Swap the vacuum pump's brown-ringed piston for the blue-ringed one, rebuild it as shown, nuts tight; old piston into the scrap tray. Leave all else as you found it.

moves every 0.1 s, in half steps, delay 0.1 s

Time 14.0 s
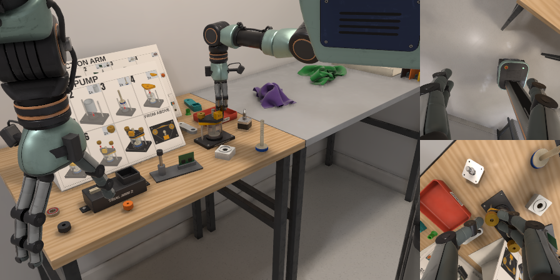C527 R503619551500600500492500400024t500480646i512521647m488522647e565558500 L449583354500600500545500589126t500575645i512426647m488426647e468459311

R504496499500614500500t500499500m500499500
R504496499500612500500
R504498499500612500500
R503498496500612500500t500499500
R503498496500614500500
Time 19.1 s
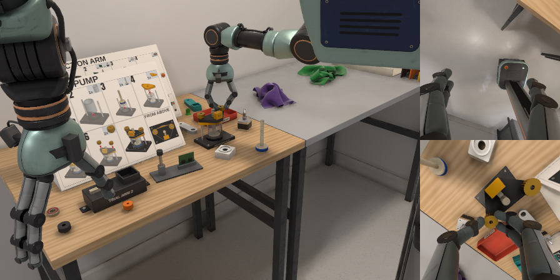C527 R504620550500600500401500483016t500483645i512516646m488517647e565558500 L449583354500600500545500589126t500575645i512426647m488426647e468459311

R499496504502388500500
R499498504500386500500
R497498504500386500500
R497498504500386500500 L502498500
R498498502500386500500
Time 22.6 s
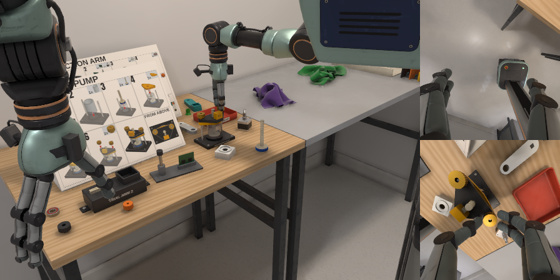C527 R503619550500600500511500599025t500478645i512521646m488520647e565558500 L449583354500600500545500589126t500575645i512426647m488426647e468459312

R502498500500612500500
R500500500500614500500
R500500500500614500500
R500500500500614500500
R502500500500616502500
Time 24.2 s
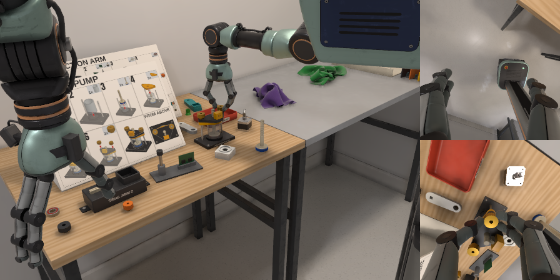C527 R503620551500600500593500464018t500482645i512517646m488518647e565558500 L449583354500600500545500589126t500575645i512426647m488426647e468459312

Rt500507497i500497499m500493498
Rt500510496i500495498m500491497
Rt500507498i500496499m500493498
R502496500500498500500t500507498i500496499m500492498
R502496500500488500500
R502498498500472500500
R502498498500448500500
R502498498500428500500
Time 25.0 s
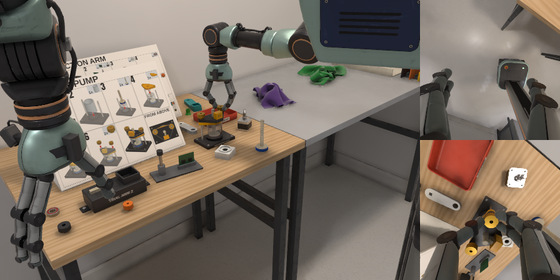C527 R503620551500600500597500477017t500483645i512517646m488517647e564558500 L449583354500600500545500589126t500575645i512426647m488426647e468459312

R502498498500408500500
R502498498500394500500
R502498498500390500500
R502498498500386500500
R504498499500388502500t500508497i500495498
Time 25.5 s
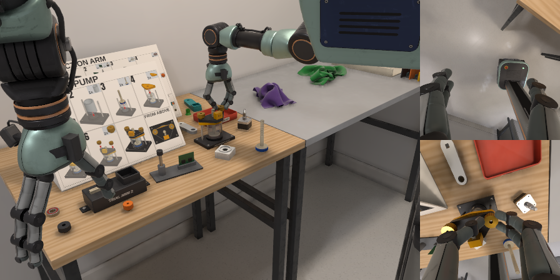C527 R503620550501600500579500561017t500482645i512517646m488517647e564558500 L449583354500600500545500589126t500575645i512426647m488426647e468459312

R504498499500388502500t500509497m500492497
R504498501500388500500t500510496i500494498m500491497
R504498501500384500500
R504496501500386500500t500511496
R504498501500386500500
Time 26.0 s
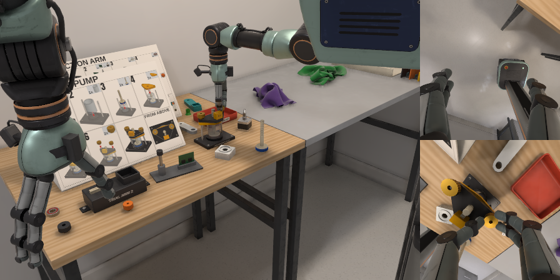C527 R503620550500600500490500599017t500482645i512516646m488517647e565558500 L449583354500600500545500589126t500575645i512426647m488426647e468459312

R504498503500386500500
R504498503500386500500
R504496503500388500500
R504498503500386500500
R502498502500386500500
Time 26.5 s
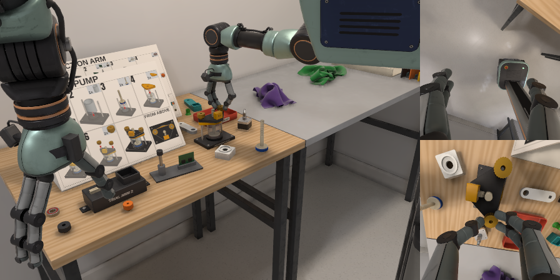C527 R504620550500600500410500543017t500482645i512516646m488517647e565558500 L449583354500600500545500589126t500575645i512426647m488426647e468459312

R502498502500388500500
R502496502500386500500
R501496504500384500500
R499498504500386500500
R500498502500386500500
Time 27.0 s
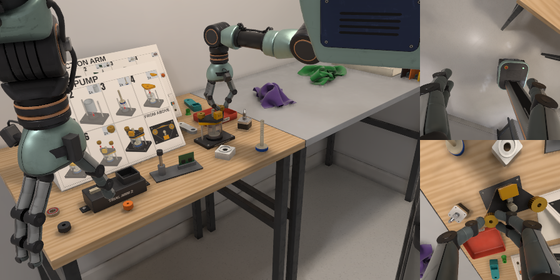C527 R504620551500600500416500446017t500483645i512516646m488517647e565558500 L449583354500600500545500589126t500575645i512426647m488426647e468459312

R500498502500386502500
R500498502500388502500
R498498502500386500500t500509497m500492498
R498498500500388500500t500510496m500491497
R498498500500384500500
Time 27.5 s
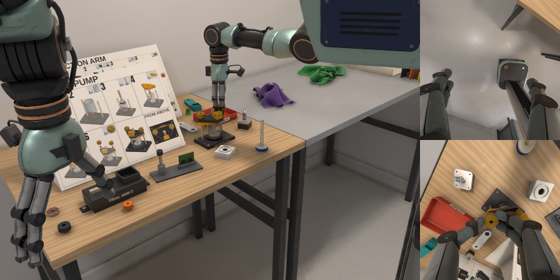C527 R503620551500600500502500400017t500483645i512517646m488517647e565558500 L449583354500600500545500589126t500575645i512426647m488426647e468459312

R500498500500394500500i500493497
R500498498502432500500
R500498498502474500500
Rt500506498i500496499m500493498
hold
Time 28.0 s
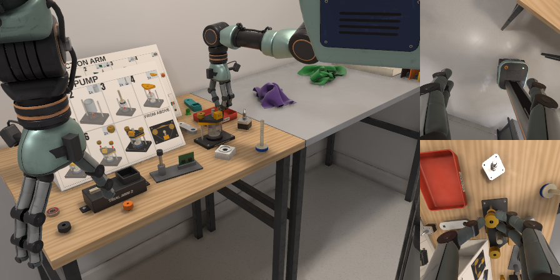C527 R503620551500600501559500419017t500483645i512517646m488517647e565558500 L449583354500600500545500589126t500575645i512426647m488426647e468459312

Rt500504498i500497499m500495498
R502496500500512500500t500502499i500499499m500498499
R502494500500528500500t500499500i500501500m500501500
R502494500500552502500t500498500i500502500m500502500
R502494498500574502500t500498500i500503500m500502500
R502494498500592500500t500498500
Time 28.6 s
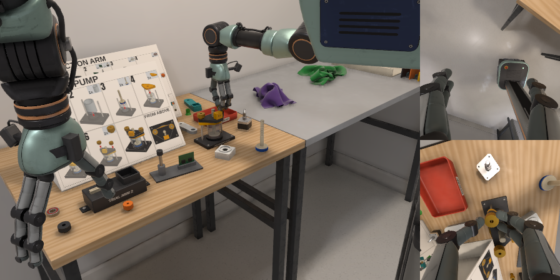C527 R503619551500600500536500407021t500481645i512519646m488520647e565558500 L449583354500600500545500589126t500575645i512426647m488426647e468459312

R504496499500606500500
R504498499500610500500t500499500i500499500m500501500
R504498499500610500500t500499500i500499500
R504498499500614500500t500499500
R504498499500612500500t500499500i500501500m500500499
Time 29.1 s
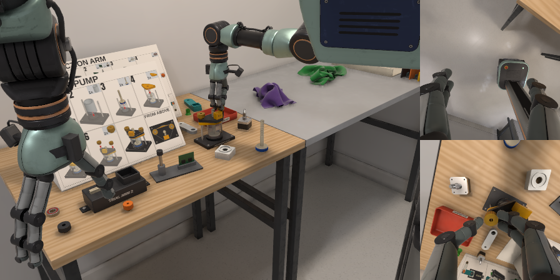C527 R503619551500600500444500417024t500479645i512520646m488521647e565558500 L449583354500600500545500589126t500575645i512426647m488426647e468459312

R504498499500612500500
R502498498500612500500
R503498496500614500500
R501498496500614502500
R503498496500614502500
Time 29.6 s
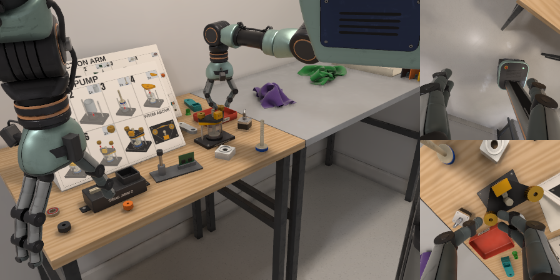C527 R504619551500600500400500504025t500479645i512521646m488521646e566558500 L449583354500600500545500589126t500575645i512426647m488426647e468459312

R502498498500614500500
R502500498500612500500
R500500498500612500500
R500498498500614500500
R500496498500612500500
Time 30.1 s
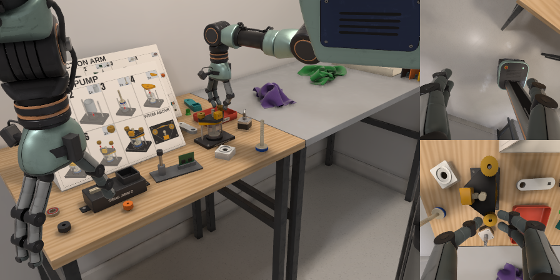C527 R503619550500600500452500588025t500479645i512521646m488521646e565558500 L449583354500600500545500589126t500575645i512426647m488426647e468459312

R500498498500612500500
R500498498500612500500
R500498500502614500500
R500498500502616500500
R500498500500616500500
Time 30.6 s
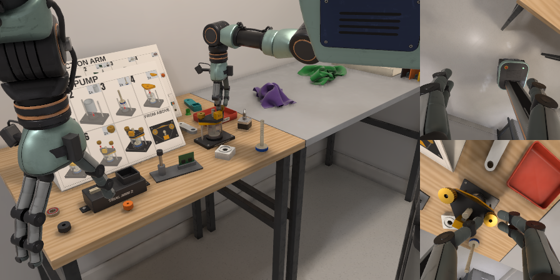C527 R503619550500600500549500587025t500479645i512521646m488521646e565558500 L449583354500600500545500589126t500575645i512426647m488426647e468459312

R500498500500612500500
R502500500500612500500
R502502500502612500500
R502502502502612500500
R502502500500608502500
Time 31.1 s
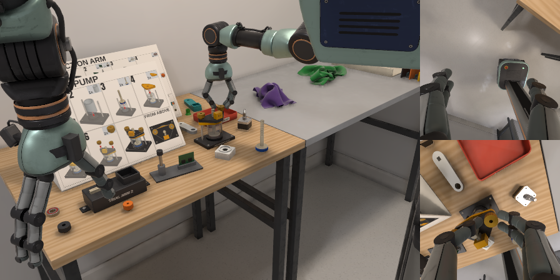C527 R503619551500600500600500504025t500479645i512521646m488521646e564558500 L449583354500600500545500589126t500575645i512426647m488426647e468459312

R502500500500570502500
R504498499500528500500
hold
hold
Rt500504500i500497500m500496500
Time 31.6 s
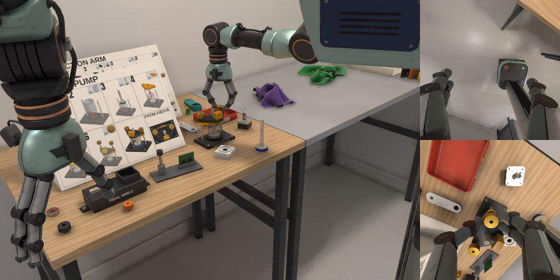C527 R503620551500600500593500464025t500479645i512521646m488521646e565558500 L449583354500600500545500589126t500575645i512426647m488426647e468459312

R500498500500498500500i500496500
R500498500500486500500t500505500m500496500
R500498498500470500500i500496500m500501500
R502498498500448500500i500499500m500498500
R502498498500428500500t500505498i500496499m500495499
R502498498500410500500t500507497i500495498m500493498
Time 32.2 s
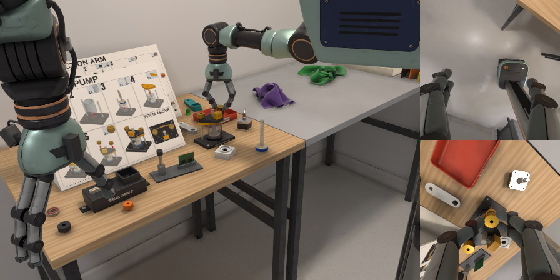C527 R503620551500600500600500490019t500482646i512518647m488519647e564558500 L449583354500600500545500589126t500575645i512426647m488426647e468459312

R502498498500394500500m500494498
R502498498500388500500t500507497i500494498m500493498
R504498499500386500500
R504498499500386500500
R504498499500386500500t500509497m500493498
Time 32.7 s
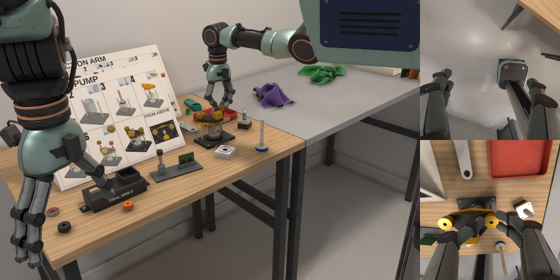C527 R503620550500600500565500576017t500483645i512516646m488517646e565558500 L449583354500600500545500589126t500575645i512426647m488426647e468459312

R504498499500386500500t500510497i500494499m500493498
R504498501500386500500t500511496i500494498m500492497
R504498501500386500500
R504498503500384500500
R504498503500386500500
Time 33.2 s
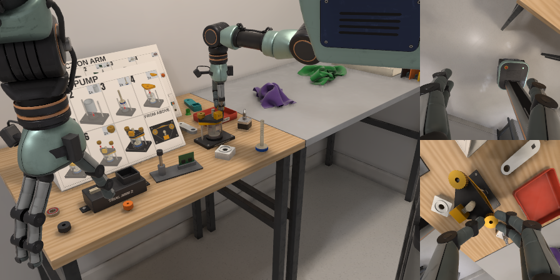C527 R503620550500600500469500595016t500483645i512516646m488517646e565558500 L449583354500600500545500589126t500575645i512426647m488426647e468459312

R504498503500388500500
R504498503500386500500
R503498505500386500500
R501498504500384500500
R501498504500386500500
